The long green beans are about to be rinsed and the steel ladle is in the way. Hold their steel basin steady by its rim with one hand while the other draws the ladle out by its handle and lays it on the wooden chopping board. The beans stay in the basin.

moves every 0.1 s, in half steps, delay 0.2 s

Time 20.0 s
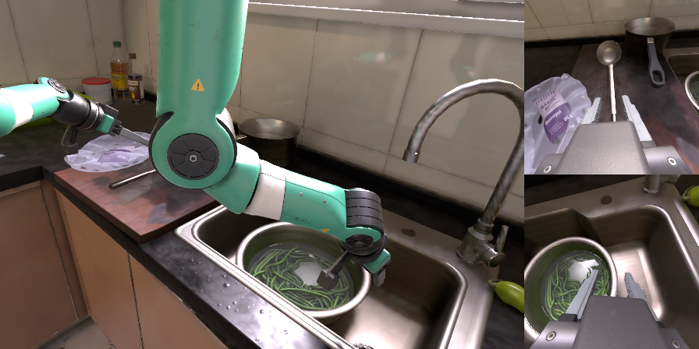C528 R556616370538580547558519421048e479538333 L421588451546559566582500442038e397537351

hold
hold
hold
hold
hold
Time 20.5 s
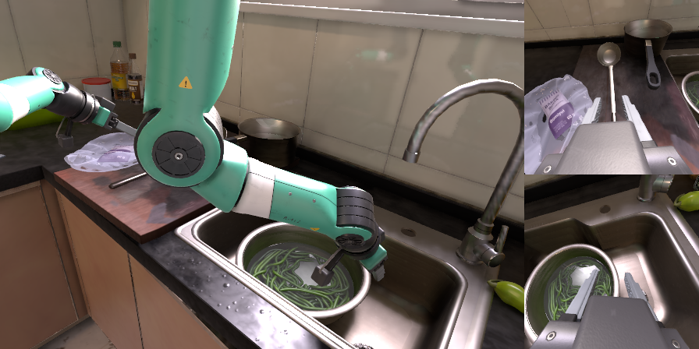C528 R556614371541577548556520420048e477538332 L421585450546560565582500442038e398537350

L502502500
hold
hold
hold
hold
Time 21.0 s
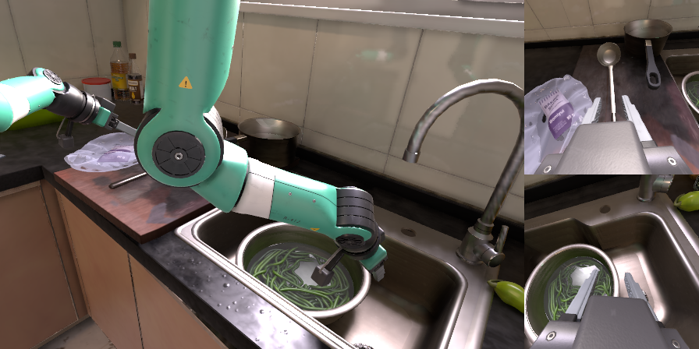C528 R556614371541577548556520420048e477538332 L421586450546560565582500442038e398537350

hold
hold
hold
hold
hold
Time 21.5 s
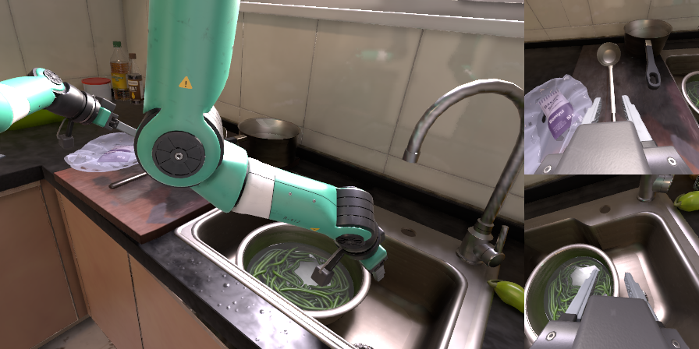C528 R556614371541577548556520420048e477538332 L421586450546560565582500442038e398537350

hold
hold
hold
hold
hold
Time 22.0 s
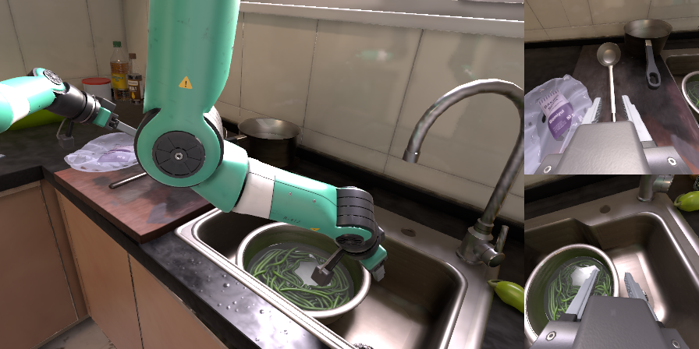C528 R556614371541577548556520420048e477538332 L421586450546560565582500442038e398537350

hold
hold
hold
hold
hold
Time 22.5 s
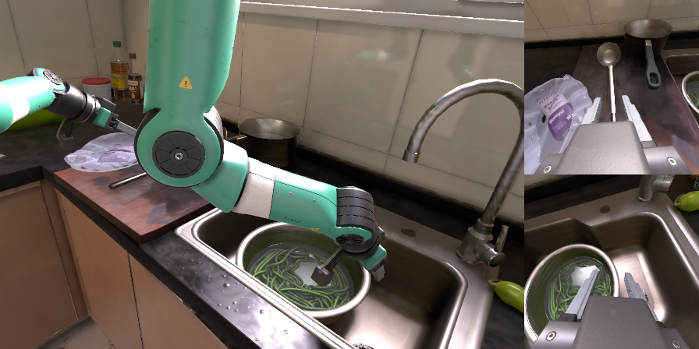C528 R556614371541577548556520420048e477538332 L421586450546560565582500442038e398537350

hold
hold
hold
hold
hold
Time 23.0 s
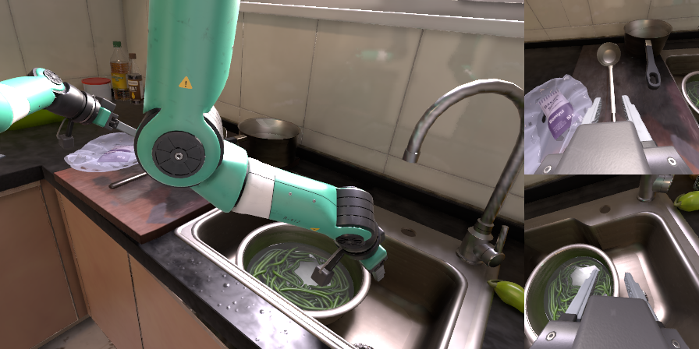C528 R556614371541577548556520420048e477538332 L421586450546560565582500442038e398537350

done
